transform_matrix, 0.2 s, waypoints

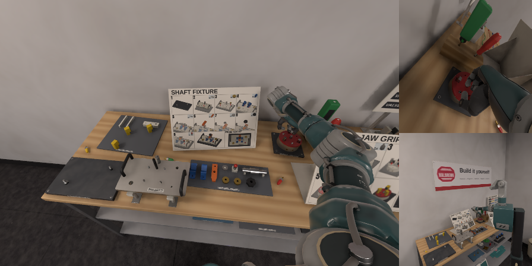R 500 -619 83, 3 0 -100, -54 -84 -1, 5, tips 17 32 106, 18 61 108, 7 43 73, -10 41 64, -22 40 58. Base. Head -20 47. Camera 129 -34 663, 64 -23 -73, -34 -94 0
matrix: 0.838 -0.544 0.032 0.500 -0.544 -0.839 -0.005 -0.619 0.029 -0.013 -0.999 0.083; gripper: 0.005; thumb: 0.017 0.032 0.106; index: 0.018 0.061 0.108; middle: 0.007 0.043 0.073; ring: -0.010 0.041 0.064; little: -0.022 0.040 0.058
base: 0.000 0.000 0.000
head: -0.349 0.820

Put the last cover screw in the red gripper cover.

matrix: 0.839 -0.544 0.030 0.500 -0.544 -0.839 -0.003 -0.618 0.027 -0.014 -1.000 0.103; gripper: 0.006; index: 0.018 0.061 0.107; middle: 0.007 0.043 0.074; ring: -0.010 0.041 0.065; little: -0.021 0.040 0.059
